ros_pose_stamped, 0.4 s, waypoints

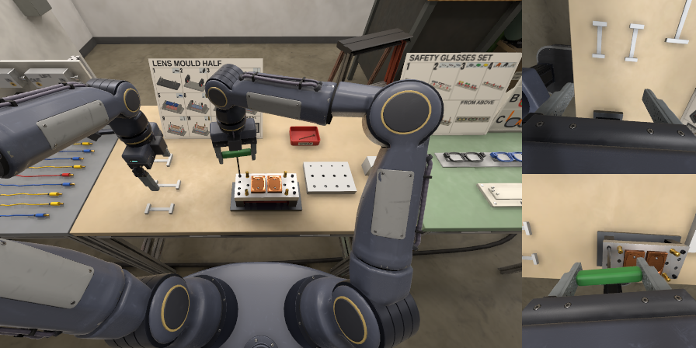R 434 70 183, 0 0 -100, 15 -99 0, 83. L 387 279 188, 0 0 -100, 100 0 0, 106. Base. Head 0 55. Camera 45 1 656, 57 0 -82, 0 -100 0
right_pose: {position: {x: 0.4338, y: 0.0696, z: 0.1826}, orientation: {x: 0.997, y: 0.076, z: -0.001, w: 0.001}}
right_gripper: {position: 0.0831}
left_pose: {position: {x: 0.3874, y: 0.2786, z: 0.1880}, orientation: {x: -0.706, y: -0.708, z: 0.002, w: 0.001}}
left_gripper: {position: 0.1059}
base: {forward: 0.0000, left: 0.0000, turn_left: 0.000}
head: {pan: 0.000, tilt: 0.961}

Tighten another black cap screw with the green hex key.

right_pose: {position: {x: 0.4339, y: 0.0693, z: 0.1772}, orientation: {x: 0.998, y: 0.061, z: -0.002, w: 0.001}}
right_gripper: {position: 0.0696}
left_pose: {position: {x: 0.3869, y: 0.2786, z: 0.1883}, orientation: {x: -0.706, y: -0.709, z: 0.000, w: -0.001}}
base: {forward: 0.0007, left: 0.0001, turn_left: 0.000}
